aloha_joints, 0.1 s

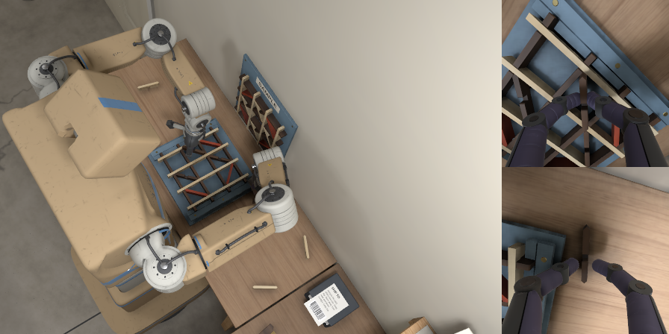R joints 93 7 -129 78 -52 10 -118, 422 -162 892, 0 0 -100, 19 -98 0, 15, tips 0 -16 146, 0 16 147. L joints 90 3 -113 96 -68 1 47, 312 90 915, -7 2 -100, 72 69 -4, 2, tips 0 8 145, 0 -11 146. Torso joints 602. Base. Camera -19 -474 2444, 28 25 -93, 83 -55 10
[1.564, 0.044, -1.977, 1.671, -1.184, 0.020, 0.814, 0.01, 0.000, 0.008, 0.145, 0.000, -0.011, 0.146, 1.627, 0.122, -2.253, 1.363, -0.915, 0.177, -2.051, 0.12, 0.000, -0.016, 0.146, 0.000, 0.016, 0.147, 0.602, 0.000, 0.000, 0.000]

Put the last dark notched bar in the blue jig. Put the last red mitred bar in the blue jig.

[1.556, 0.074, -1.977, 1.720, -1.158, -0.037, 0.827, 0.00, 0.000, -0.012, 0.135, 0.000, 0.018, 0.129, 1.620, 0.121, -2.255, 1.356, -0.910, 0.175, -2.054, 0.12, 0.000, -0.016, 0.146, 0.000, 0.016, 0.147, 0.602, 0.000, 0.000, 0.000]
